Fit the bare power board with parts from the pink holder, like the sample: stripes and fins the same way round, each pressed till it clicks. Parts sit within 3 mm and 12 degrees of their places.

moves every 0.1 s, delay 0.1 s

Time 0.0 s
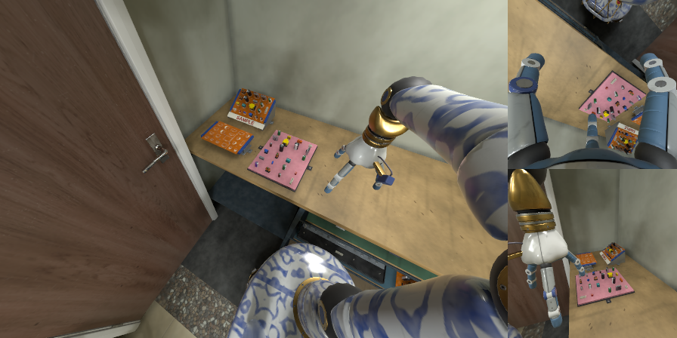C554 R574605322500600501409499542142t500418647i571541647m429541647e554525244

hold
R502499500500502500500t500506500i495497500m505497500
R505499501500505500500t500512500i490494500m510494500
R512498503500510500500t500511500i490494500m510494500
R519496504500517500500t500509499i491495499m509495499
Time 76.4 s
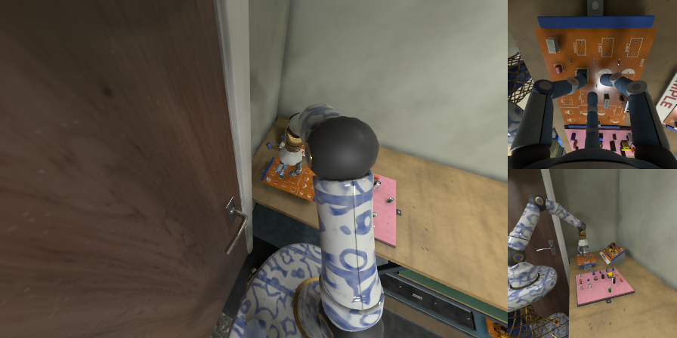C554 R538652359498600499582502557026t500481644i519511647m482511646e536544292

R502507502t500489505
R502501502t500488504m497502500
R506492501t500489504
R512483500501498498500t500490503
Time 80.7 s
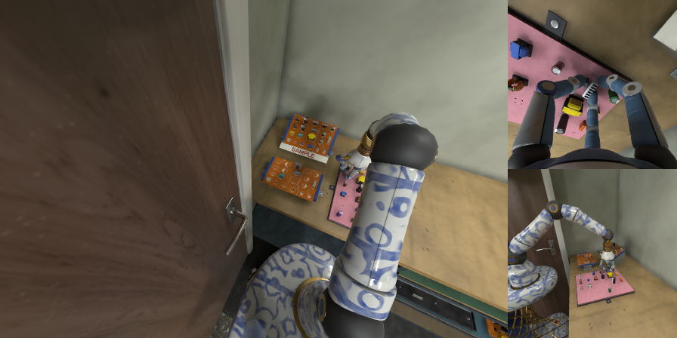C554 R610660362500600500542500591017t500481646i512508646m488508646e572556302

R500491500m505495498
R496483500t500508497i496494497m503495498
R488476500i494495496m505495497
R473476501
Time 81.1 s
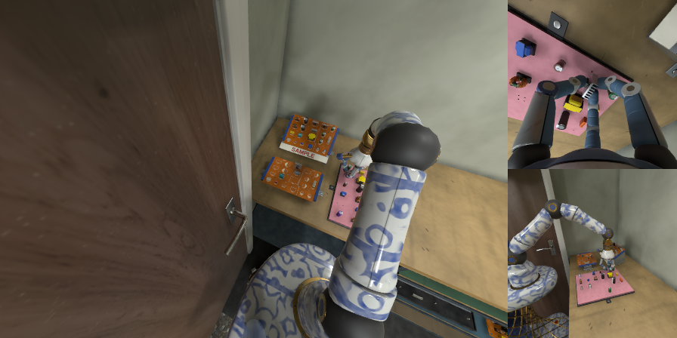C554 R610656362500600500542500591014t500482646i511508645m490508645e571555301

R455482503
R441489504
R434494504
R435498504
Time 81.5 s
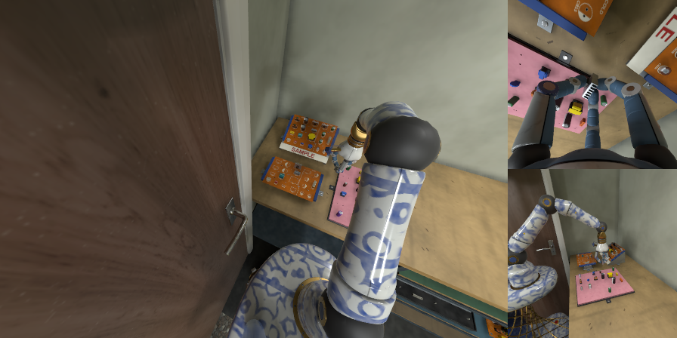C554 R590648363500600501542500591013t500482646i510508644m490508645e559547296

R439500504499500500500
R451500504
R466501502
R482504501
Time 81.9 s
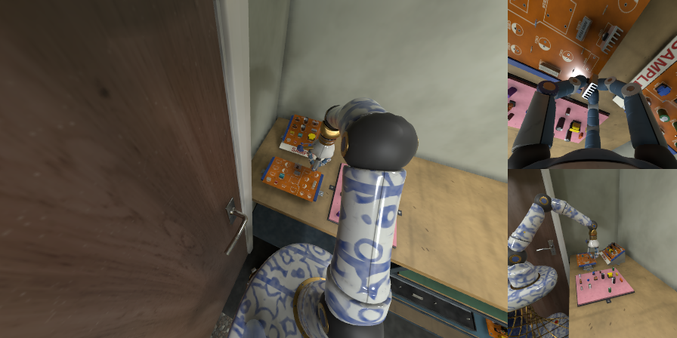C554 R568648364500600500542500591013t500482646i509508644m490508645e551545295

R495506501e494503503
R501506501
R502503500i497495498
R502501500
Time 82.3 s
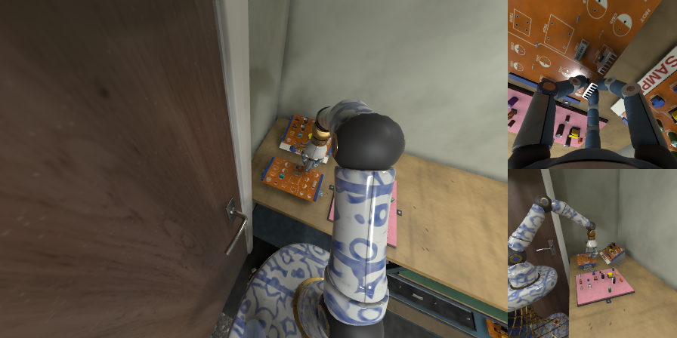C554 R564650365500600500542500591013t500482646i509508644m490508645e548546296

Ri496495497
hold
hold
hold
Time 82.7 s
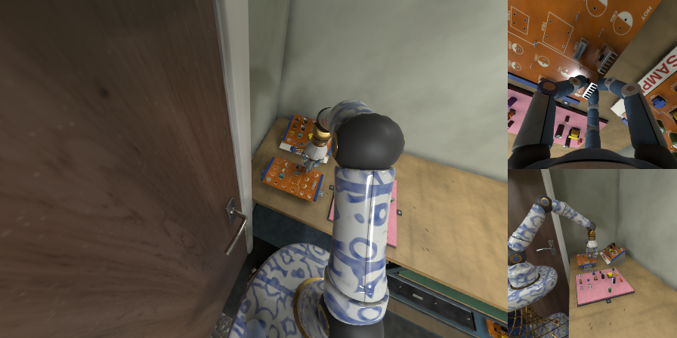C554 R564651365500600500542500591013t500482646i509508644m490508645e548547296

hold
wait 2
R501501499498500500500
R501502498496501501500
R501502499496501501500
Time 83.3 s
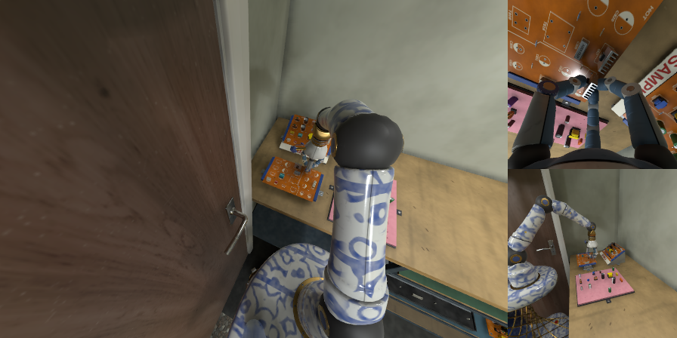C554 R564651365500600498542502591013t500482646i509508644m490508645e548547296

R501501500497500501500
R502502500498500500500
R502503500
R501503500
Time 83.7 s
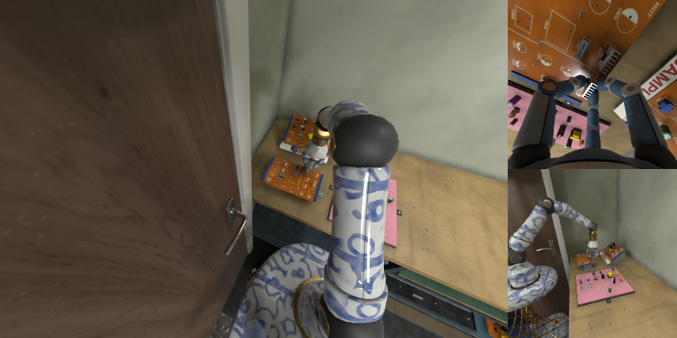C554 R565652364499600494543506590013t500482646i509508644m490508645e549549299

R500502500
R500502500
hold
hold
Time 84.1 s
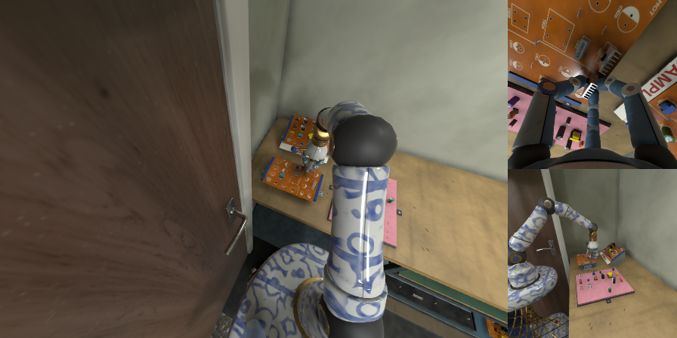C554 R565653364499600494543506590013t500482646i509508644m491508645e549549299

hold
R500501499t500516492i486489490m514489490
R500503499t500528483i473482477m527482476
R500505500t500535476i467478467m533478466
R500508500t500534476
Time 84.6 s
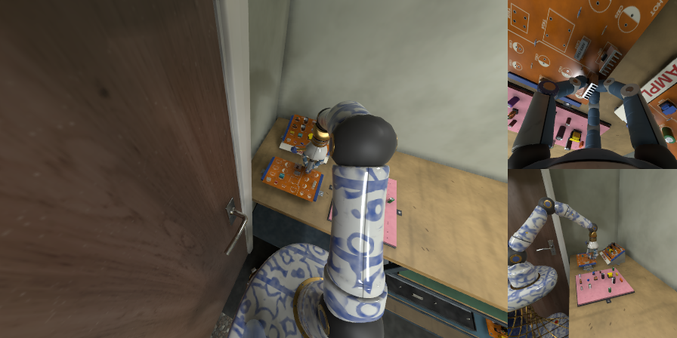C554 R565653364499600494543506590008t500483646i506507642m494507643e549549299

R500509500
R500510499
hold
hold
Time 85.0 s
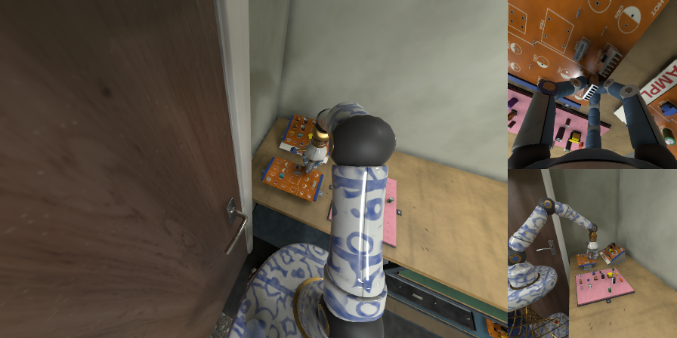C554 R565654365499600495543505590007t500484645i504508642m495508642e549550300

hold
R501505500t500518491i483487487m517487487
R501502500t500499500i499500500m501500500
R501501500i501500500m499500500
Rt500499500i501501500m499501500
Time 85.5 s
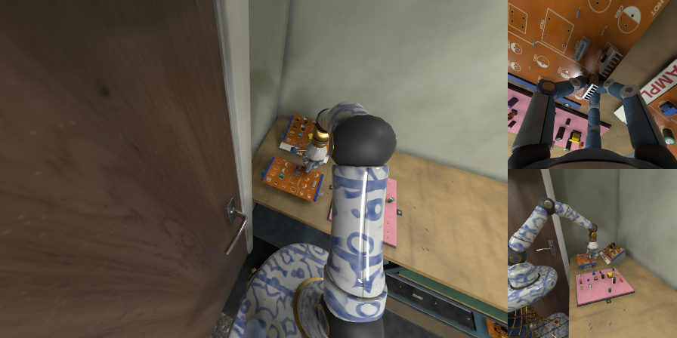C554 R565654365499600494543506590011t500481646i506508643m493508643e549550299

Rt500499499i501501499m499501499
Rt500498500i501501500m499501500
Rt500497500i502501500m498501500
Rt500497500i502501500m498501500
R500499500i506502501m495502501
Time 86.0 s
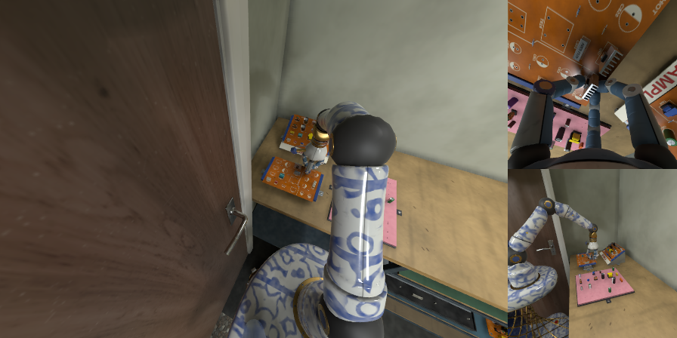C554 R565654364499600494543506590015t500479645i507510643m492510643e549550300

R500494500t500494501i512504503m488504503
R500487500i513504503m487504503
R501475499500501500500i511503503
R504465499500505500500m494501501
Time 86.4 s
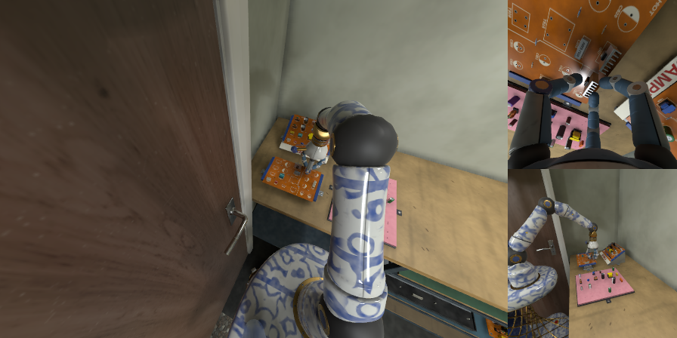C554 R565652364499600494543506590031t500473646i517513645m482513645e549549299

R517459496500514499500i504501501
R533460494501524498500
R548470491501533498500
R558481489501539498500m499501500
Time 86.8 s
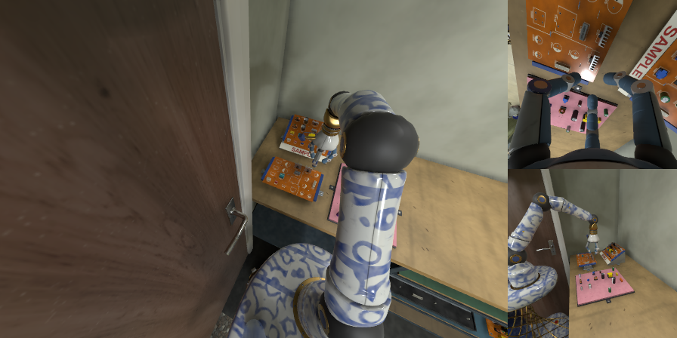C554 R572636363499600495559504581039t500472646i524514646m477514646e551544293

R561491488500542498500
R561498488500543498500
R561505488501543498500
R560512489501543498500
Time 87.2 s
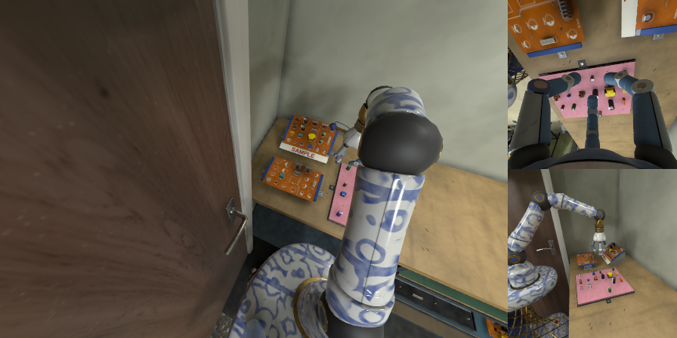C554 R596631359499600497594502534041t500472646i524515646m476514646e558544293

R555524489501541498500
R547535491501536498500
R532539494501529498500
R517536497501520499500
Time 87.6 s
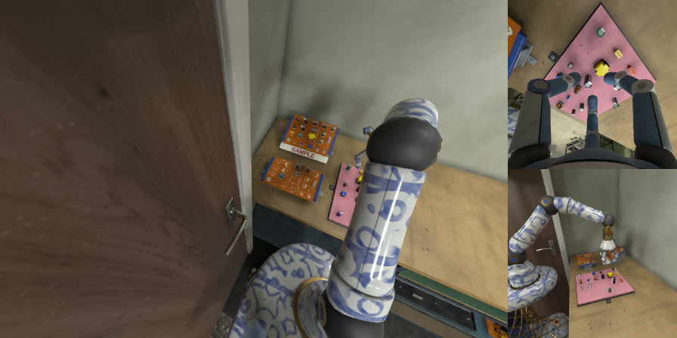C554 R621642354499600499596500471041t500472646i524515646m476515646e568553301

R506527499501511499500
R502517499
hold
R499502500
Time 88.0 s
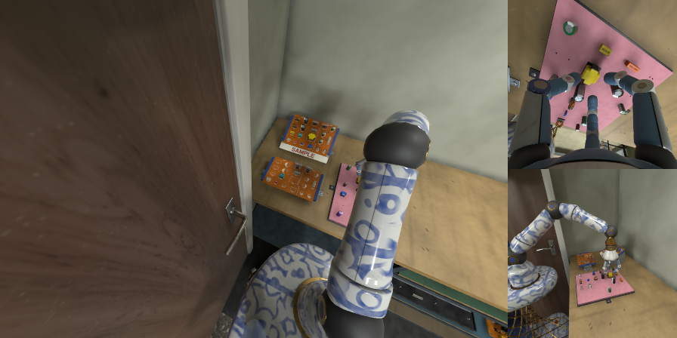C554 R624652354500600500590500457041t500472646i524515646m476515646e569556303

hold
hold
hold
R500505501
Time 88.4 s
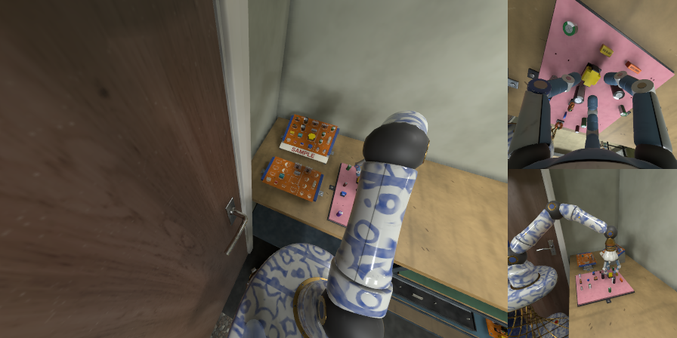C554 R624652354500600500591500458041t500472646i524515646m476515646e569556303

R499510501500499500500
R499514501e499507506
R500513500
R500510500
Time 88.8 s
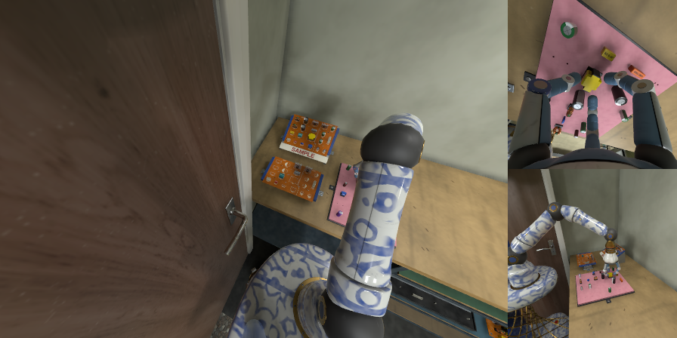C554 R624657354500600500591500459041t500472646i524515646m476515646e569558305

R500506500
hold
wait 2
Rt500504500i496497500m503498500
hold
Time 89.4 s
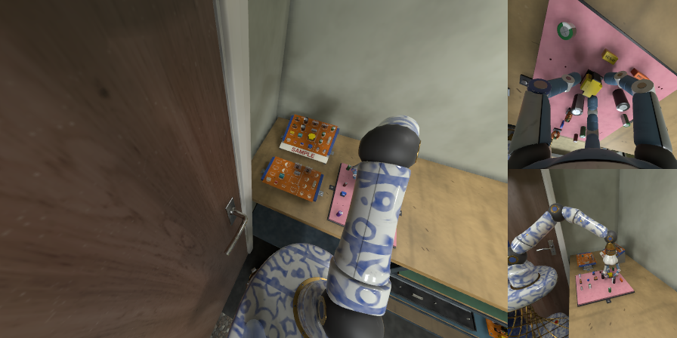C554 R624659354500600500591500459041t500472646i524515646m476514646e569559306

Rt500504500m503498500
Rt500504500i496497500m503498500
Rt500504500i496498500m503498500
Rt500504500i496498500m503498500
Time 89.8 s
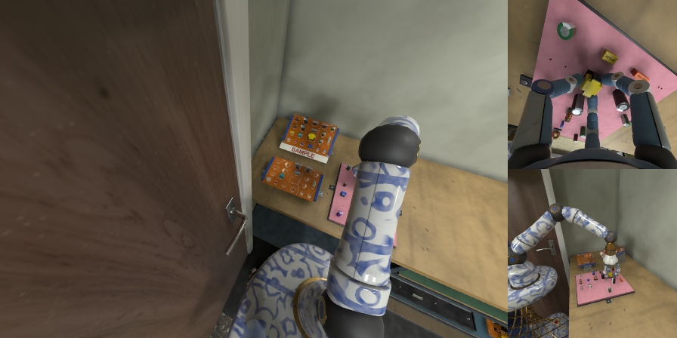C554 R624659354500600500591500459031t500477646i520511647m479512646e569559306

Rt500501499i498499499m501499499
Rt500504498i494496497m506497498
Rt500507497i490494495m509494496
Ri491494496
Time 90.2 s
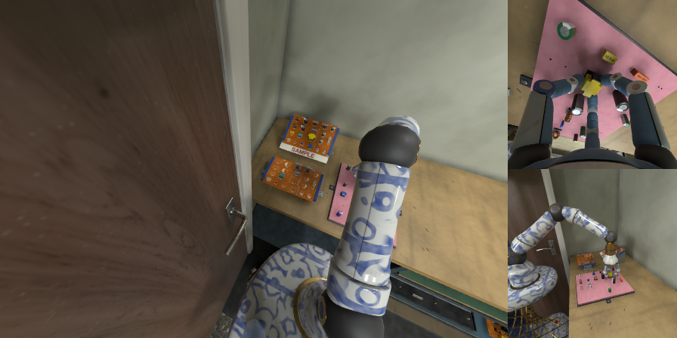C554 R624659354500600500591500459029t500478646i518511646m480512646e569559306

R500497500
R500491500t500507497
R496482500500498500500
R488474499500494500500
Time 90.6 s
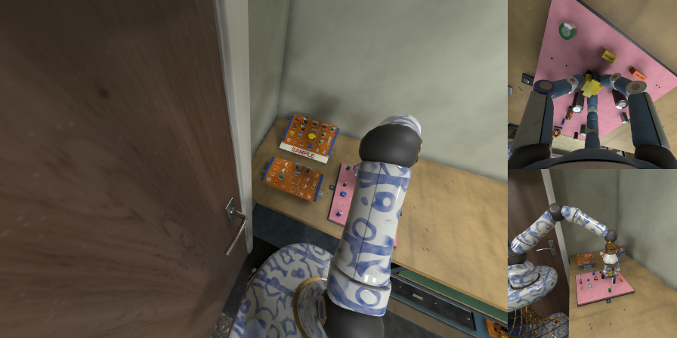C554 R624657354500600500591500459027t500478646i518511646m481511646e569559305

R472473499500485500500
R454477499500475500500
R441484499500467501500
R435490499500461501500
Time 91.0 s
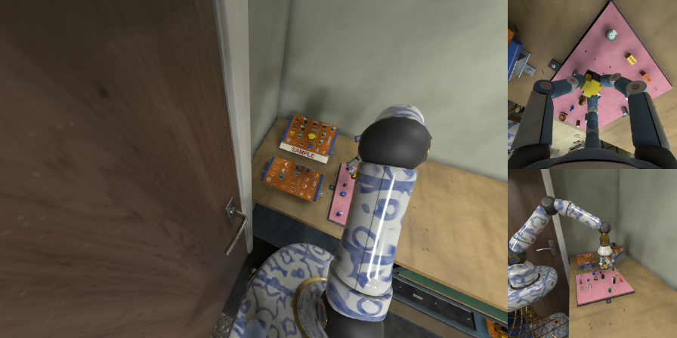C554 R610647354501600501599499484027t500478646i518511646m481511646e562550299

R434495499500457500500
R434498498499455500500
R435500498499455501500
R435500499499457501500
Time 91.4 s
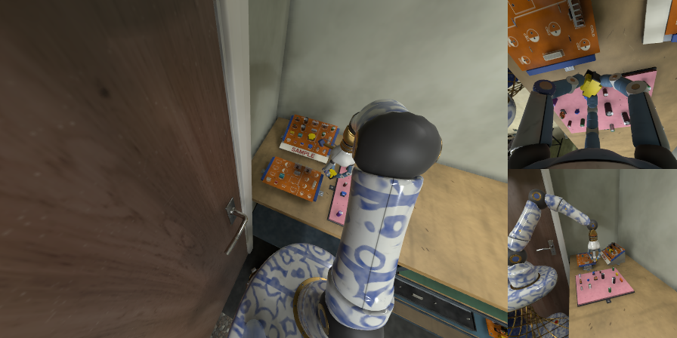C554 R582645353501600500589499545027t500478646i518511646m481511646e552541290

R435501499500460501500i493494496
R436502499500464501500
R445504499500472501500
R459506499500483500500
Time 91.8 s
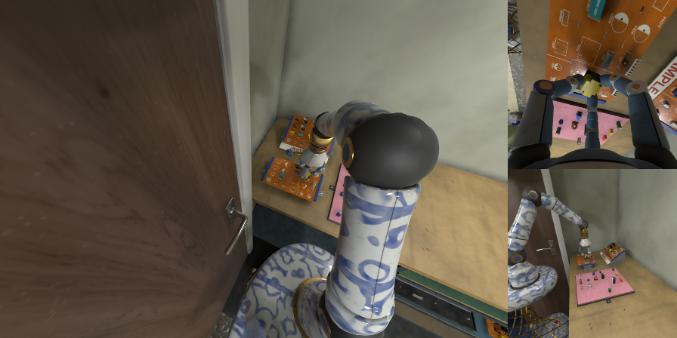C554 R555646352500600500552499585027t500478646i518510646m481511646e546538285

R476508499500492500500
R492508500500497501500e494504504
R501507501e497503504
R503504500
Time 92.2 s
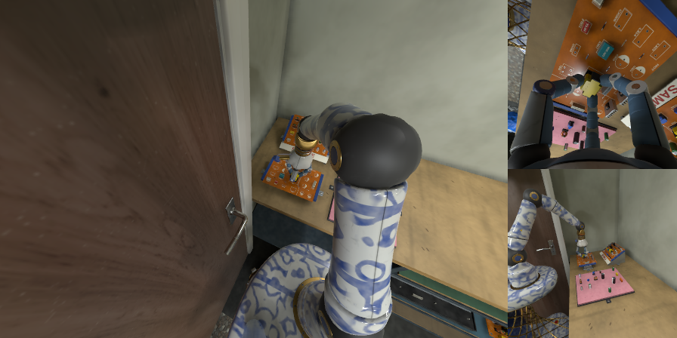C554 R547649352500600500542500591027t500478646i518510646m481511646e542539285

hold
hold
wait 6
R501501500500501500500m507494496
R501503500500503500500
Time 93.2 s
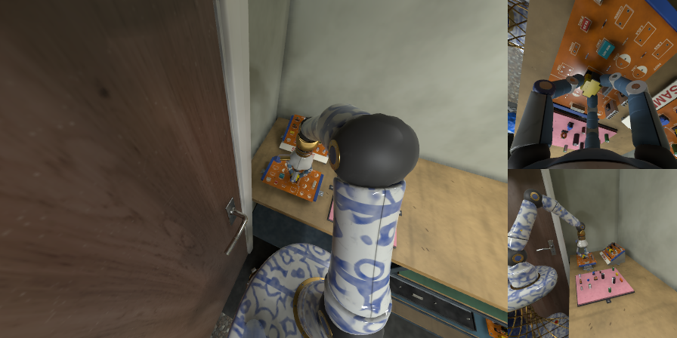C554 R547650352500600500542500591027t500478646i518510646m481511646e542539285

R502504500
R502503500
R502502500
R500502500
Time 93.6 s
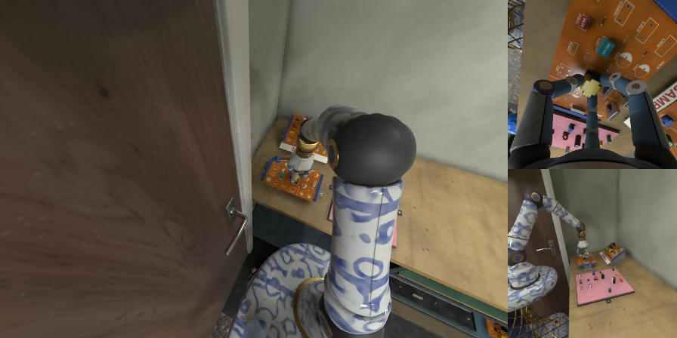C554 R548651352500600500544500590027t500478646i518510646m481511646e542540286

hold
hold
Ri494494497m506494497
hold
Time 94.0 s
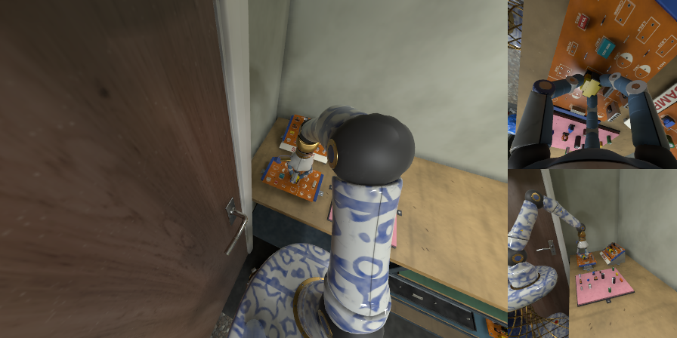C554 R548652352500600500544500590027t500478646i518510646m481510646e542540287

hold
R500501500t500517492i483488490m517488490
R500503500t500528484i469481477m530481478
R500506500t500535477i462477466m538477467
R500508499t500535477
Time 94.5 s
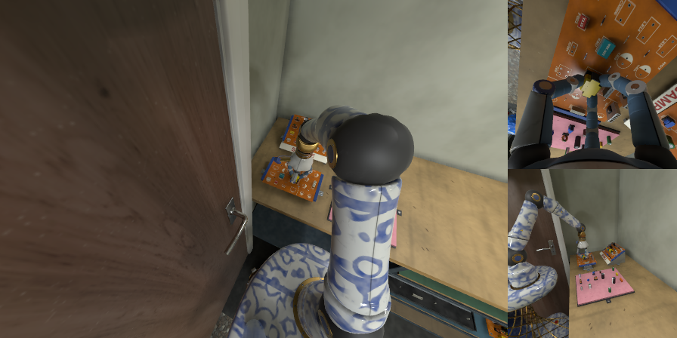C554 R548652352500600501544500590025t500479645i517509645m482510645e542540287

R500510500
R501510500
R501510500t500533479i462478466m537478468
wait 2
R501505500t500518491i478487486m522487487
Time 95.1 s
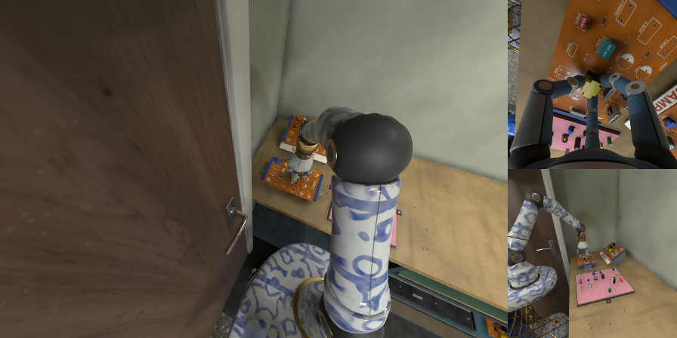C554 R548653353500600501545499590024t500480645i516509645m483510644e542540288

R501501500t500499500i499500500m501500500
R501500500i501500500m499500500
Rt500499500i501501500m499501500
Rt500499500m499501500
Rt500498500i501501500m498501500
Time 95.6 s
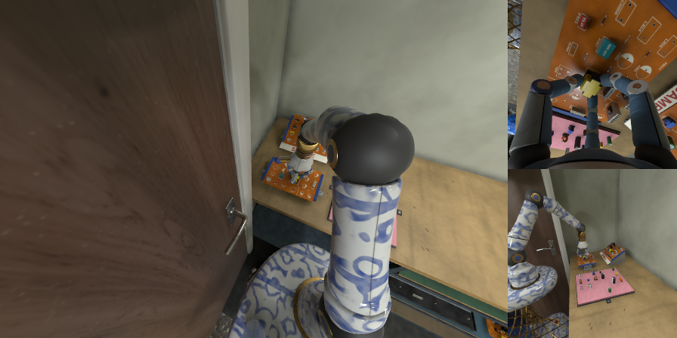C554 R548652352500600501545500590029t500477645i519510645m481511645e542540287

Ri501501500m498501500
R500499500
R500493500
R500486500t500501500
R500485500
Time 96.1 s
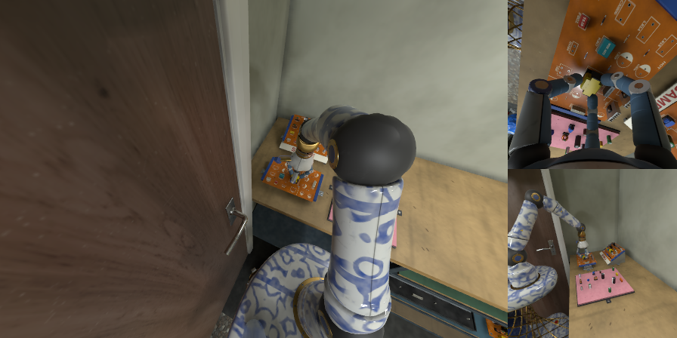C554 R548651352500600500544500590033t500475645i520511646m479512645e542540286

R500488500t500499500i502502500
Rt500497501i503502501m498501501
Ri504502501m497501502
Rt500497501i503502501
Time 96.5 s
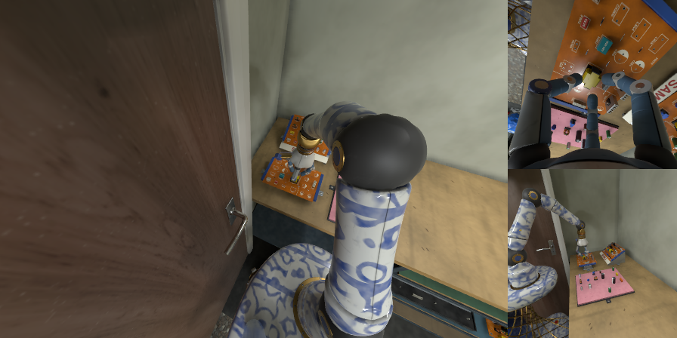C554 R548647352500600500545500590038t500473646i523513646m477513646e542538284

Rm498501501
R501499500t500502500i498499500m502499500
R505497501t500505500i496498500m504498500
R511495502
R522494503500502500500t500504500i496498500m504498500
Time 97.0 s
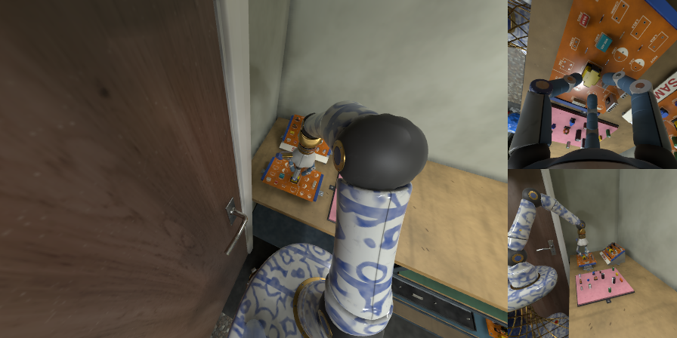C554 R550646353500600501544500590033t500476646i521512646m479512647e543538284

R534495504500505500500t500504500i496498500m504498500
R547497507500507500500t500501500i499500500m501500500
R556499509500509500500t500504499i495497498m505497498
R562499509500511500500t500502500i498499500m502499500
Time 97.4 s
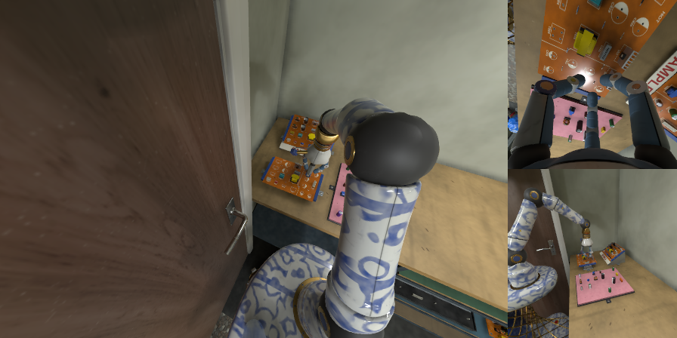C554 R565644355500600500551500586027t500479646i518511646m482511647e547539286

R564500509500512500500t500502499i497498499m503498499
R565500509500513500500t500504499i495496498m506496498
R564500509500513499500t500500501i500499500m500499500
R564500509500513499500t500503500i497498499m503498499
